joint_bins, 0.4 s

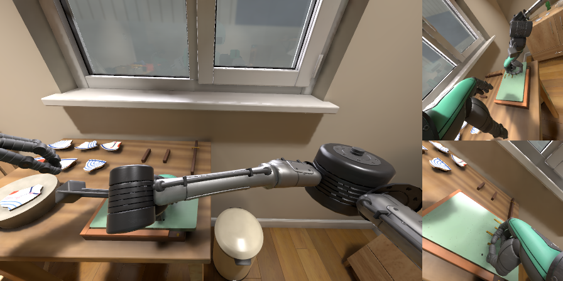R joints 99 13 -86 115 48 -103 103, 451 82 35, -1 5 -100, 99 -12 -1, 0, tips 17 37 106, 19 54 108, 6 45 63, -10 43 56, -22 42 51. L joints 14 63 36 120 110 -87 -31, 433 310 167, 13 -22 -97, -52 82 -26, 93, tips 15 8 124, 21 -101 126, 4 -101 126, -13 -102 122, -28 -102 104. Torso joints 121. Base. Camera 228 -9 389, 83 -9 -56, -9 -100 3

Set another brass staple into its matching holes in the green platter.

127 128 127 128 127 129 128 1 128 124 130 128 132 130 128 128 128 128 128 128 128 128 128 128 128 128 128 128 128 128 247 128 128 128 128 128 128 128 128 128 128 128 128 128 128 128 128 128 128 128
